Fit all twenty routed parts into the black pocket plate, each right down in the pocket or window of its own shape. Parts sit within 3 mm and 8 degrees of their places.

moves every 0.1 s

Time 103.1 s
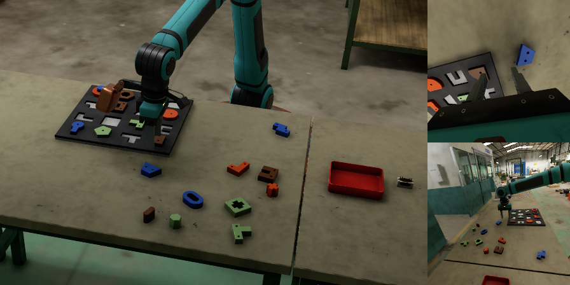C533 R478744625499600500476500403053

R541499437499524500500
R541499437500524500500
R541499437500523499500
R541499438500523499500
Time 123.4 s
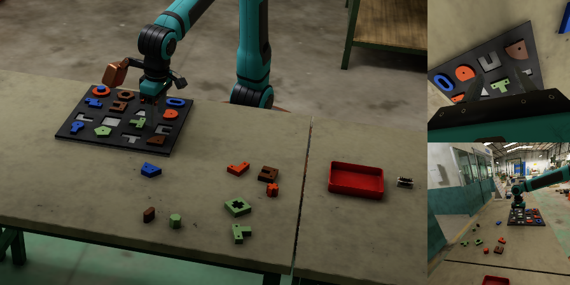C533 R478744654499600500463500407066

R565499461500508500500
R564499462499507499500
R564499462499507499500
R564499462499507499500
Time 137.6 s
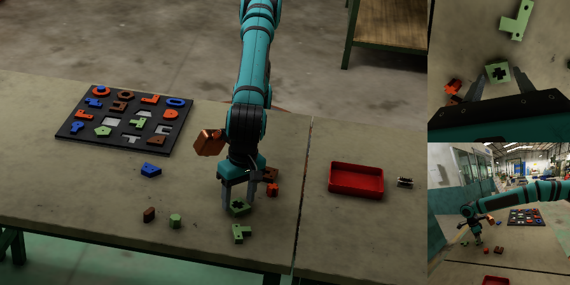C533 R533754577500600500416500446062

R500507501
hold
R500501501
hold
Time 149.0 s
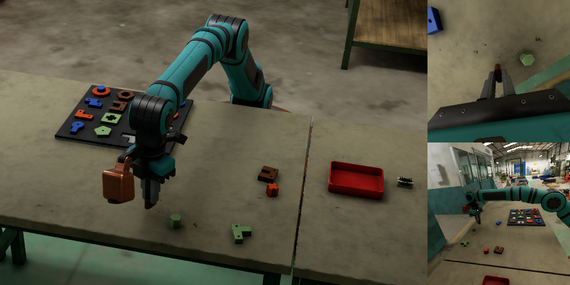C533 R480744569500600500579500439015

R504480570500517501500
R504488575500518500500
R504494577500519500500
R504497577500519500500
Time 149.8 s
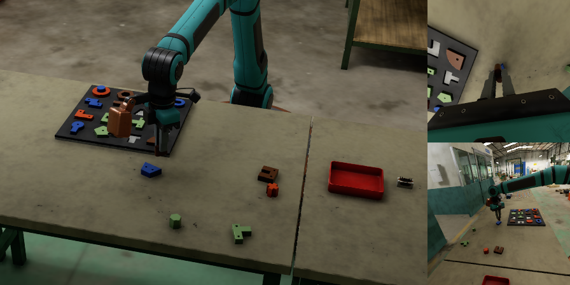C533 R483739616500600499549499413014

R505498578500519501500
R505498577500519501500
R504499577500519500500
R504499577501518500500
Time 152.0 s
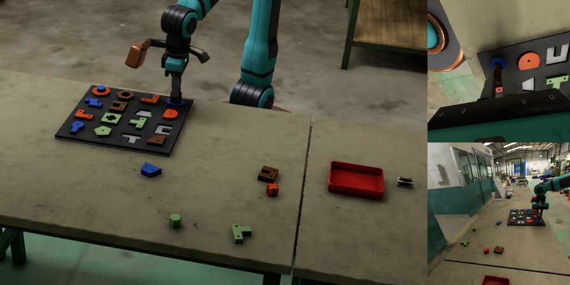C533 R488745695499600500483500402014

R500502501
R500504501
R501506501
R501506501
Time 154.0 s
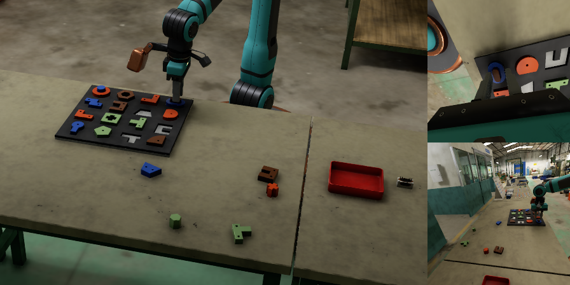C533 R490746691499600500481500402031

R534486453500506500513
R539492445500507500500
R542496441500508499500
R543498439499508499500
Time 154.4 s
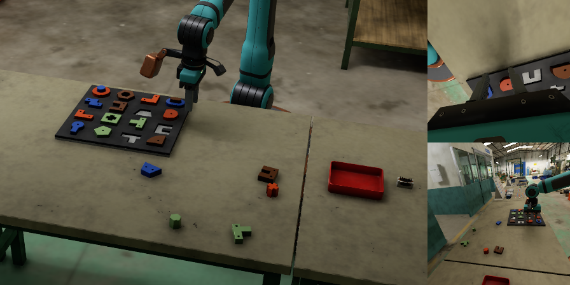C533 R501744674499600501473501404042

R544499439499508499500
R544499439499508499500
R544499439499508500500
R544499439499508500500
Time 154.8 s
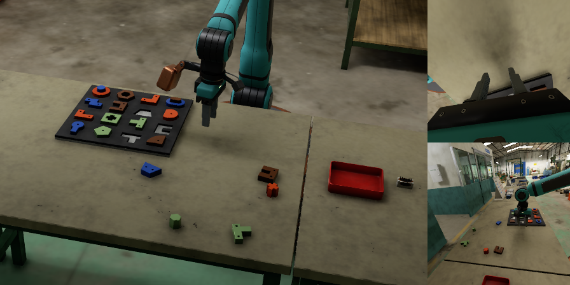C533 R515744654499600500465500406042

R544499439499508500500
R544499439500508499500
R544499439500508499500
R544499439500508499500
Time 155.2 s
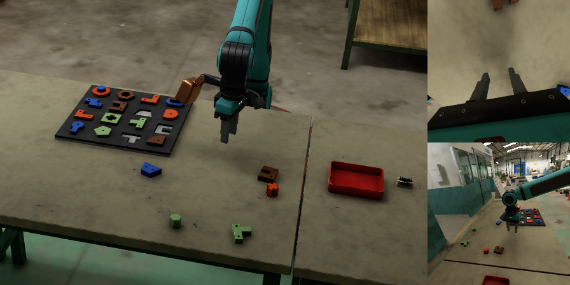C533 R528744634499600501456500410042

R544499439499509499500
R544499439499508499500
R544499439499508499500
R542500441499508500500
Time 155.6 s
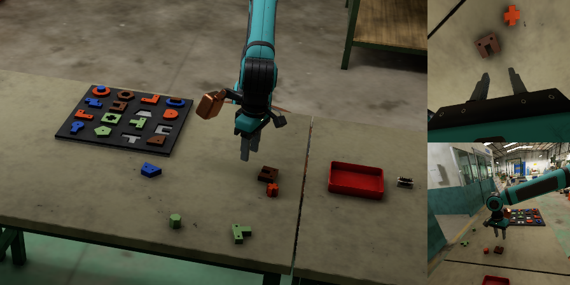C533 R542744614500600501448500414042

R540501443499508500500
R536502449499507500500
R531503457500506499500
R523505469500504499500
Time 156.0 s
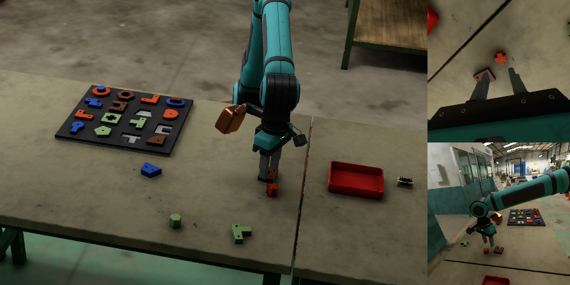C533 R553745598500600501442500419042

R514508481
R507507491
R503504496
hold
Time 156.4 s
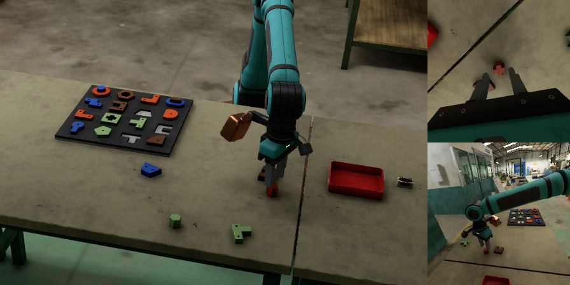C533 R556747594500600500441500419042

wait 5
R499499501
hold
hold
hold
R499502502500502500500
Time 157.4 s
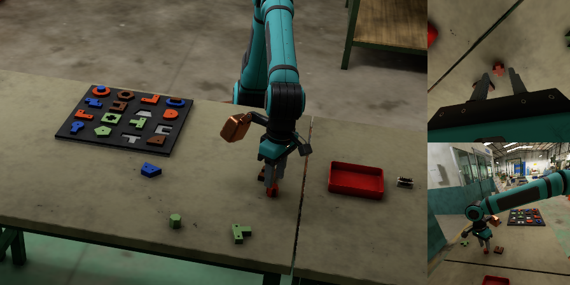C533 R555747594500600500441500419042

R499505502500503500500
R499509502500504500500
R500511501
R500511501500502500500
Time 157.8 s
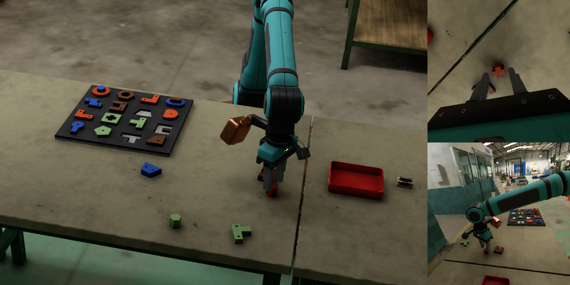C533 R555750594500600500438500422042

R500510501
R500507501
hold
hold
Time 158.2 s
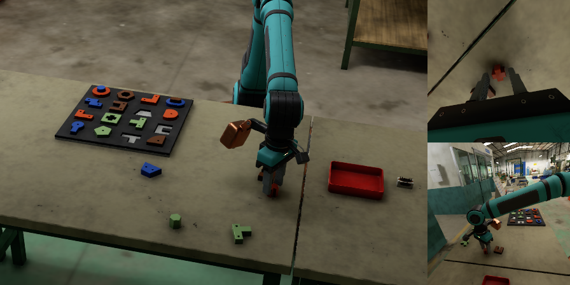C533 R555753594500600500437500422042

hold
R500499501500500500460
R500499501500500500460
R500499501499500500460
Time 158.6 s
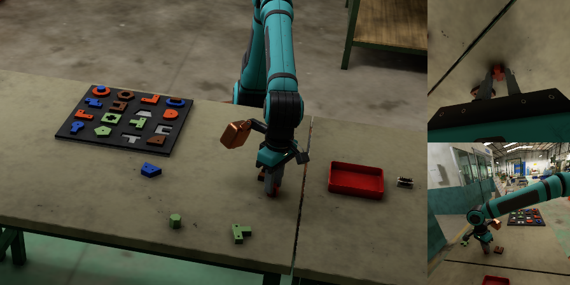C533 R555753594500600500437500422027

hold
R500496501
R500490501500500500500
R495481503
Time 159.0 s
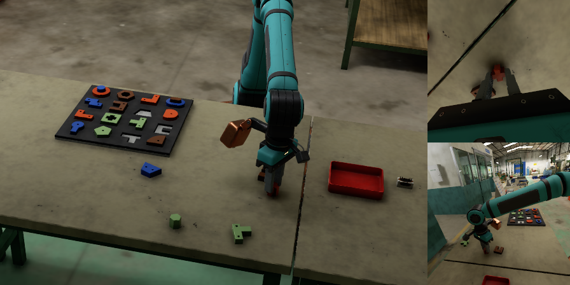C533 R555752594500600500437500422027

R488471508500499500500
R475467516500497500500
R461469525500495500500
R450476532500494500500
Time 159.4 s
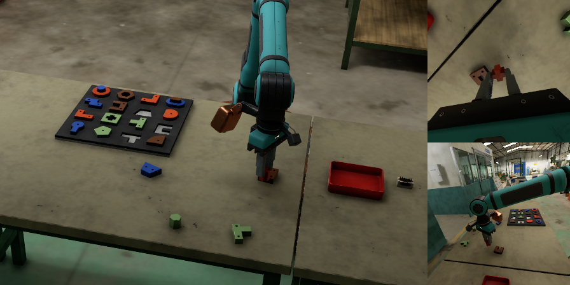C533 R547742600500600500440500420027

R443484536500493500500
R440490538500493500500
R439495539500492501500
R439497539500492501500
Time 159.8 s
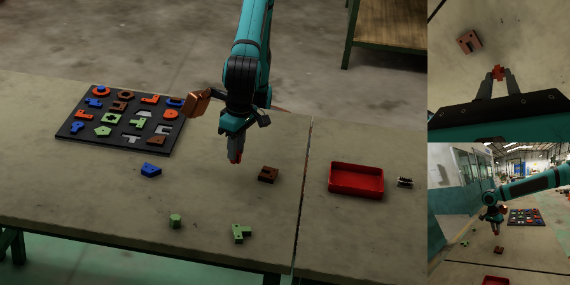C533 R528740611501600500447500415027

R439498539500492501500
R439498539500493501500
R439498539500493501500
R440498539500493501500
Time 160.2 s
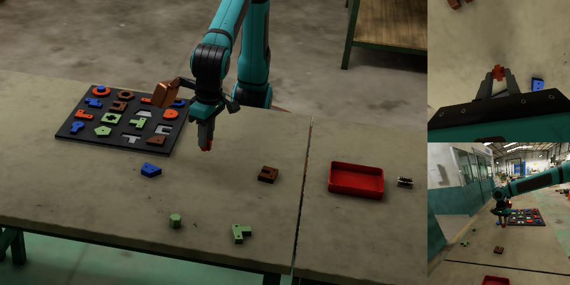C533 R509739624500600499454500411027

R440499539500492501500
R440499539500492501500
R439499539501492501500
R439498539501493500500
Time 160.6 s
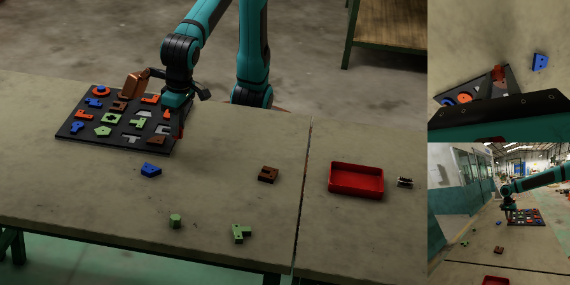C533 R489739636500600500462500407027

R440498539500493500500
R440499539500493501500
R440499539500492501500
R440498538500492501500
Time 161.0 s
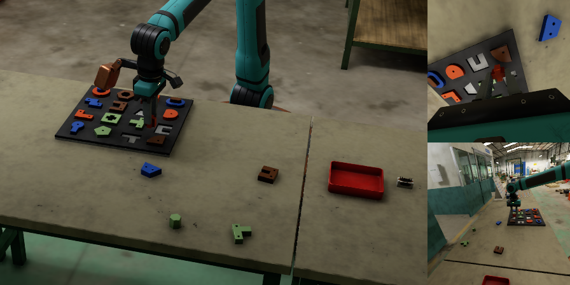C533 R470740649501600500470500405027

R440498538500492501500
R441500538500493501500
R444502536500493501500
R451505532500494501500
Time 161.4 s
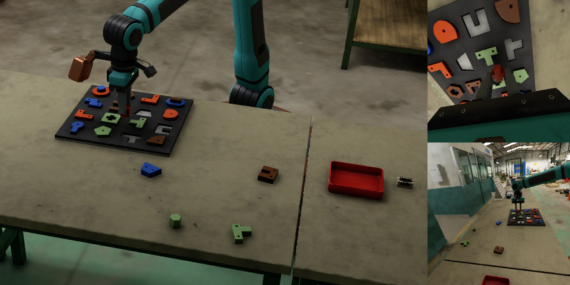C533 R452740660501600499478499402027

R460508526500495501500
R472511519
R484512511501498501500
R494510505
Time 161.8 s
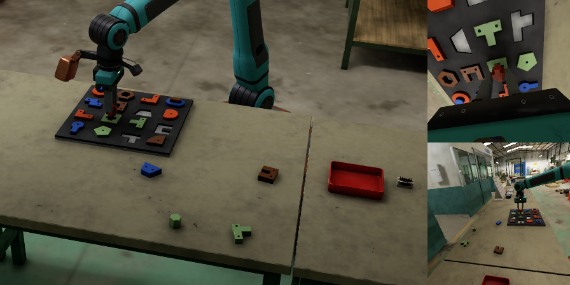C533 R443744666500600500482500402027

R499506502
R500502502500500500500
hold
hold
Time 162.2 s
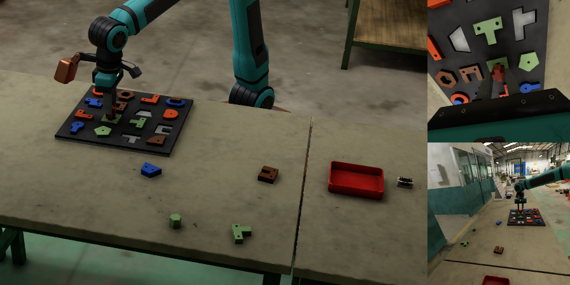C533 R442745666500600500482500402027

hold
hold
hold
hold
R502498500
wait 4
R502499501
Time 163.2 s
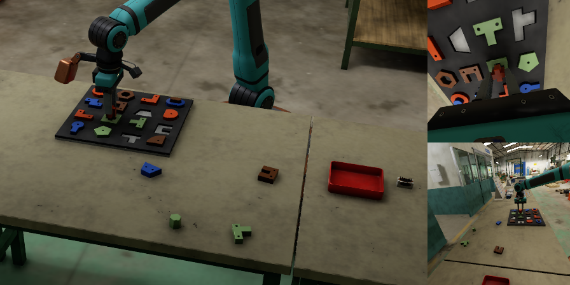C533 R442745666500600500482500402027

R502501501
R502503501
R501504501
R501505501
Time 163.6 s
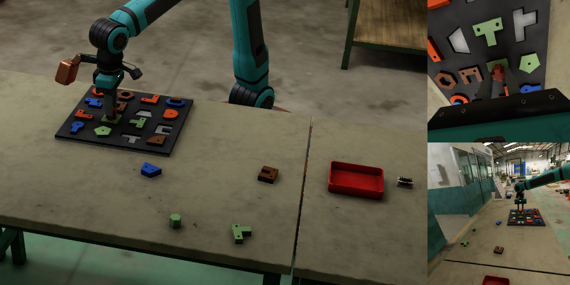C533 R443746666500600500482500402027

R501506501
R501506501
R501507501
R501507501
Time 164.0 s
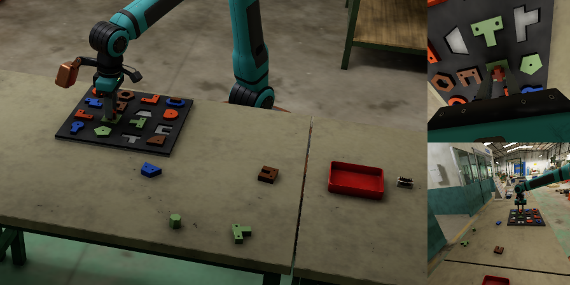C533 R443749666500600500482500402027

R501506501
R501506501
hold
hold
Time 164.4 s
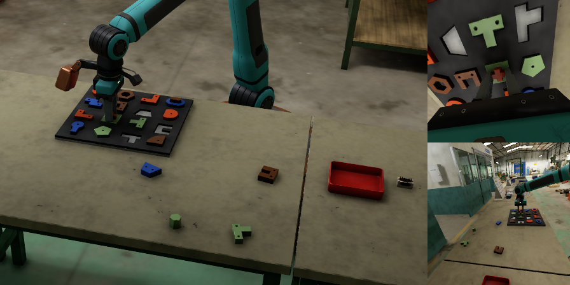C533 R443751666500600500482500402027

hold
R501499501500500500510
R501499501500500500507
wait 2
R501497501
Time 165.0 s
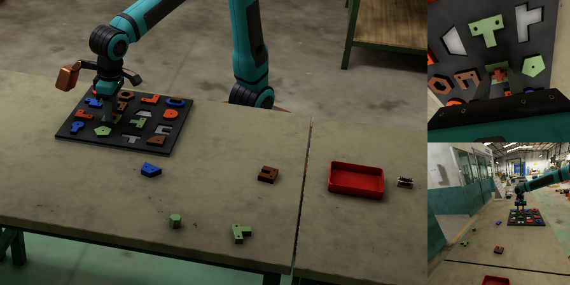C533 R443751666500600500482500402034

R501491501
R503485498
R509481486499498500500
R516480471500497500503
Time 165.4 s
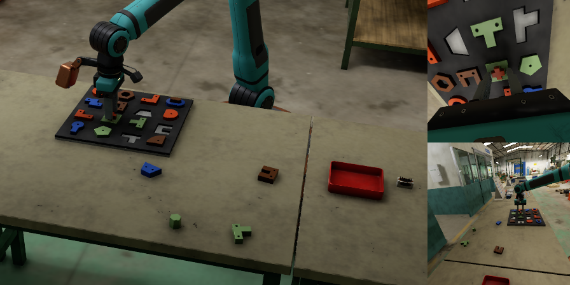C533 R443748665500600500482500402034

R523485455500495500500
R529489444500494500500
R533494438500493500500
R534496436499493500500
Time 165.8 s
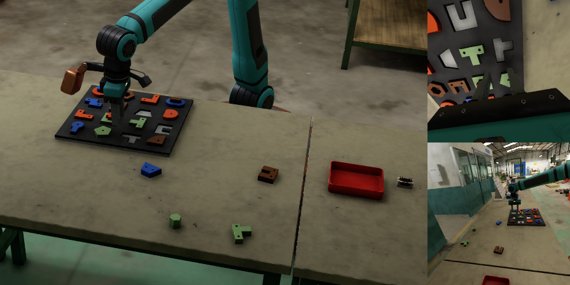C533 R451744649500600500488500401037

R535498435499493500500
R535498435499493500500
R535499434499493499500
R535499434500493499500
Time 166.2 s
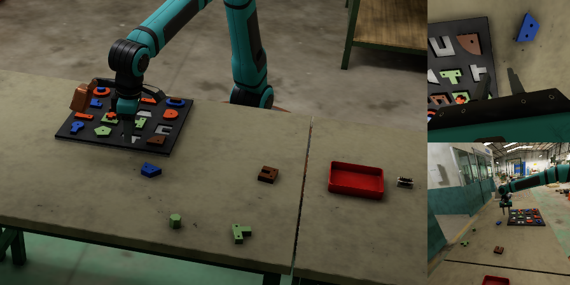C533 R461744628500600500496500400037

R535499434500493499500
R535499435500493500500
R535499435499493500500
R535499435499493500500
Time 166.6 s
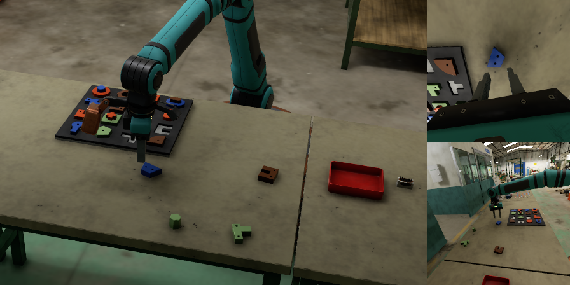C533 R472744606500600501504501400037

R535499434499493500500
R535499435499493500500
R535499434499493500500
R535499436499493499500
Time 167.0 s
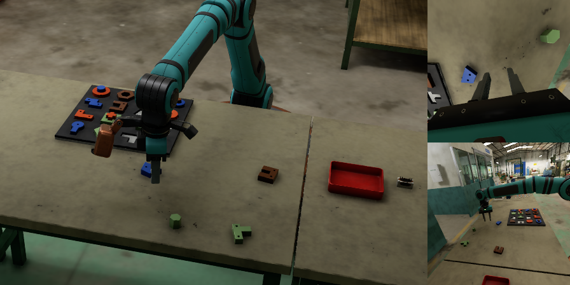C533 R482744585500600500512500401037

R533500438500493499500
R531501442500493500500
R527502450500494500500
R523504460
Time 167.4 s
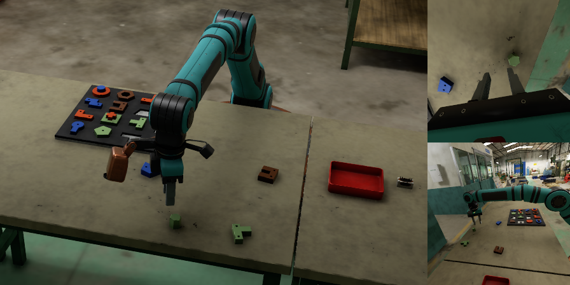C533 R492744566500600501520501402037

R515506474499497500500
R509507485
hold
R502502498
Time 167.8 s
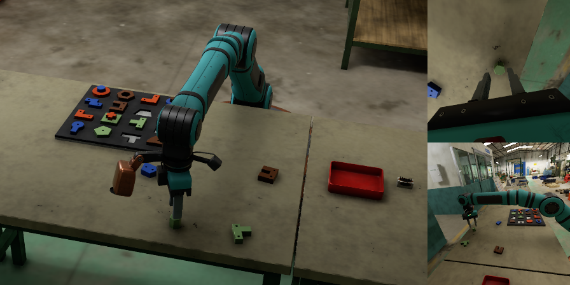C533 R496747559500600500522500402037

hold
hold
hold
R501499501
R501502501500499500500
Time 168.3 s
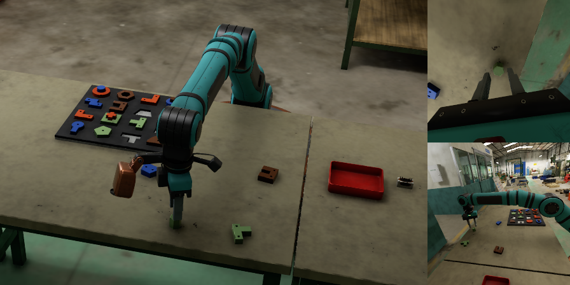C533 R496747558500600500522500402037

R501505501500498500500
R501509501500497500500
R501511501500497500500
R501511501
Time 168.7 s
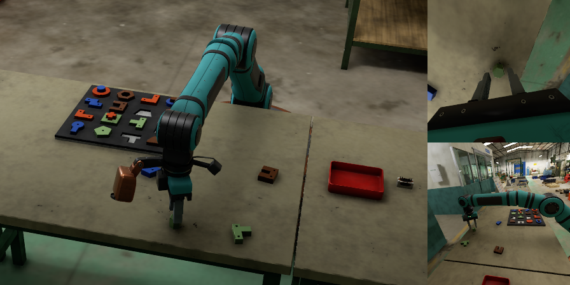C533 R496750558500600500525500403037

R501509501
R501506501
hold
hold
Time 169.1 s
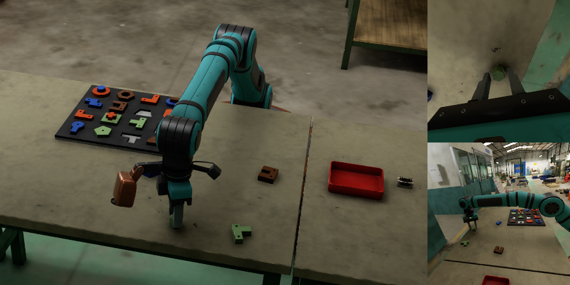C533 R496753558500600500526500403037

R501499501
R501499501500500500463
hold
hold
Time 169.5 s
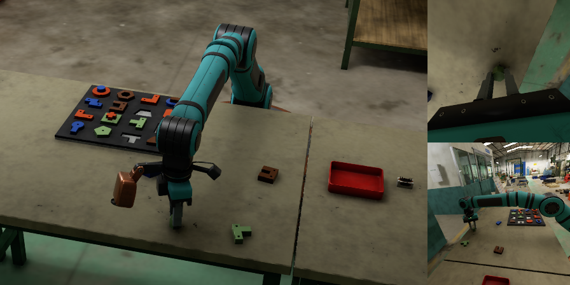C533 R496753558500600500526500403023

hold
R501495501
R501489501
R499479507
R495470516500501500500
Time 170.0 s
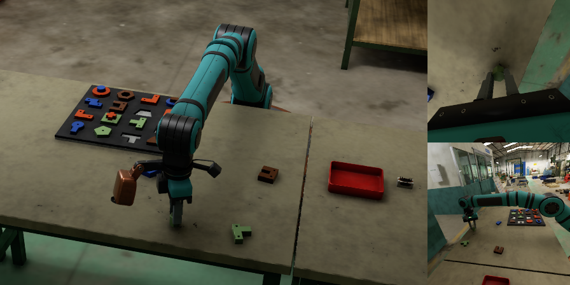C533 R496751558500600500526500403023

R490467531500503500500
R485469547500504500500
R482476559500505500500
R479483567500506500500
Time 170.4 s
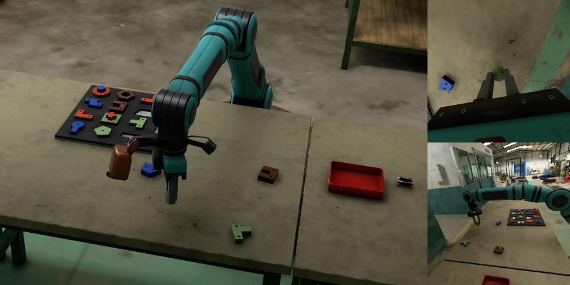C533 R492742571500600500522500402023

R477490570500506500500
R477495571500506500500
R477497571500506501500
R478498571500506501500
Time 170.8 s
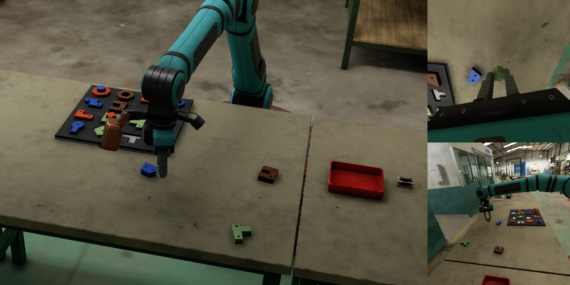C533 R484740593501600499515499401023

R478498571500506501500
R478498571501506500500
R477498571501506500500
R477498571501506500500
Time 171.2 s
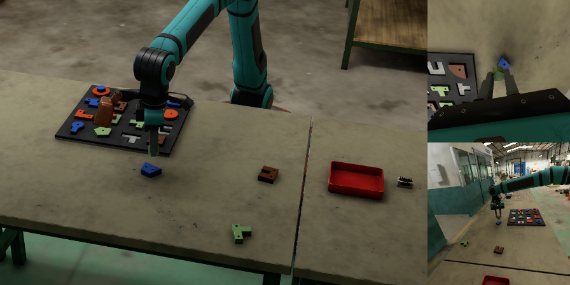C533 R477740615501600500509499400023

R477498571500506501500
R477498572500506501500
R478498571500506501500
R478498571501506500500
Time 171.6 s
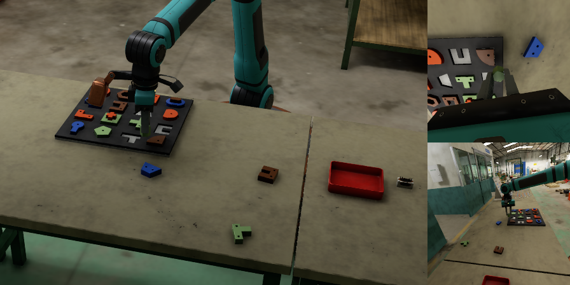C533 R470739638500600499502499400023

R478498571501506500500
R477499571501506500500
R477499571500506501500
R477498571500506501500
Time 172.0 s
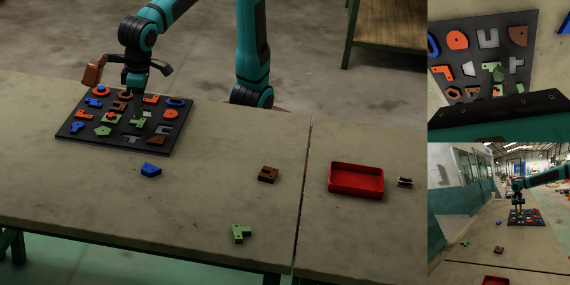C533 R462740660501600499495499400023

R478498571501506501500
R477498571501506500500
R478500569501506500500
R478501566500506500500
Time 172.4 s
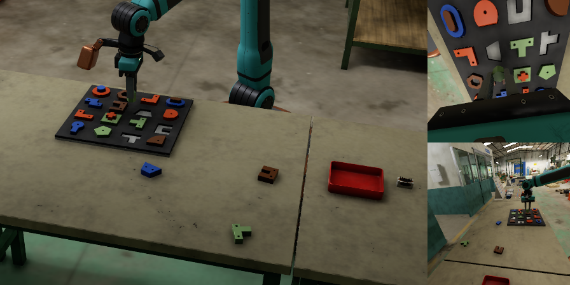C533 R455739683501600499488499401023

R481504559501505501500
R484508550501504501500
R489511536501503501500
R494513521
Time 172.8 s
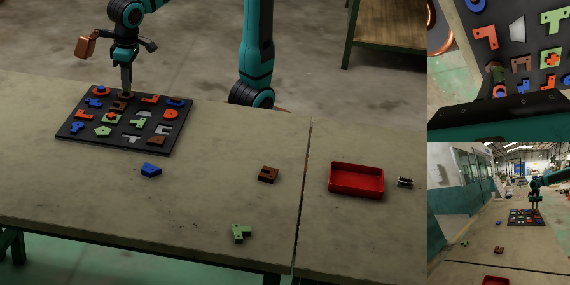C533 R450742699500600500483500401023

R498511510
hold
hold
hold
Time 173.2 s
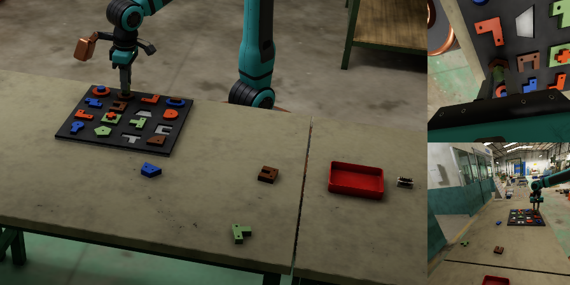C533 R449745702500600500482500402023

hold
R501500501
R501502500
R501504500
R501505500
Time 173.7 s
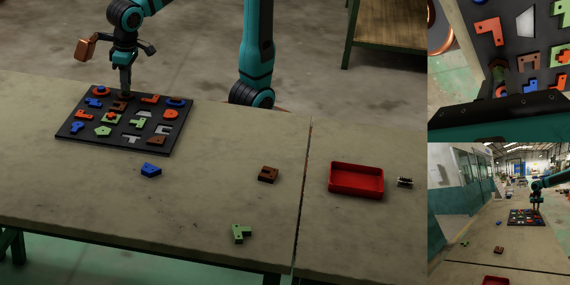C533 R449746702500600500482500402023

R501506501
R501506501
R501506501
R501506501
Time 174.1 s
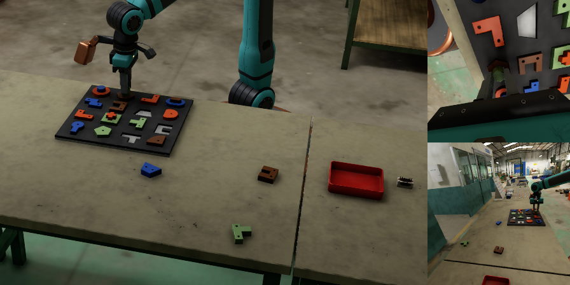C533 R449748702500600500482500402023

R501506501
R501506501
R501506501
hold
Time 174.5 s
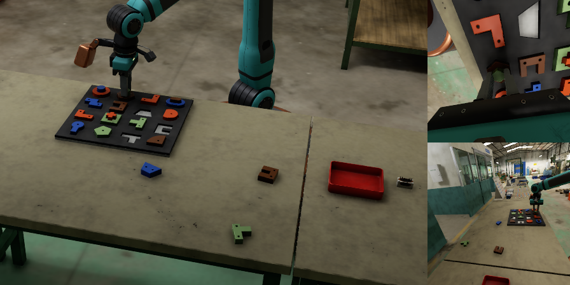C533 R449751702500600500482500402023

hold
hold
R501500501500500500510
R501500501500500500507
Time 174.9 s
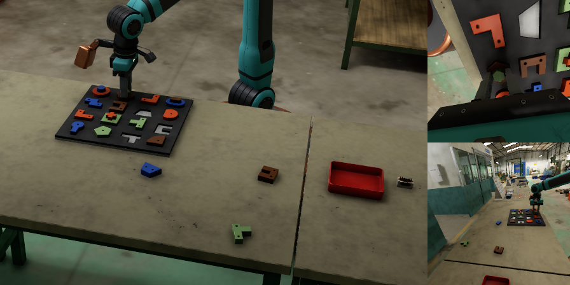C533 R449751702500600500482500402033

hold
hold
R501497501
R501491501
R503485497500499500500
